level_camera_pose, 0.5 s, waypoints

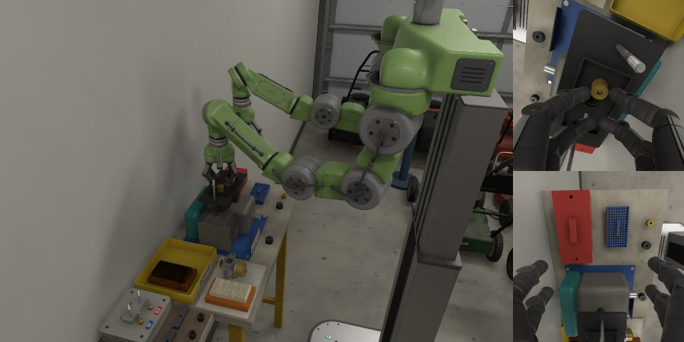R -52 660 1303, 0 100 0, 97 0 -26, 115, tips 18 -66 147, 18 65 147, -18 66 147, -18 -66 147. L -113 687 1090, -1 99 15, -100 0 -7, 20, tips 18 19 147, 18 -17 147, -18 -9 144, -18 8 144. Base. Camera 1771, 0 51 86, 100 0 0
R487665576500600500597500474115t500500500i500500500m500500500r500500500 L472672523499599515400500493020t500500500i500500500m500500500r500500500 B500500500

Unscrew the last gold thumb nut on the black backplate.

R487665576500600500597500474116 L476673520513599506458500591013t500495500i500503500m500495503r500505503
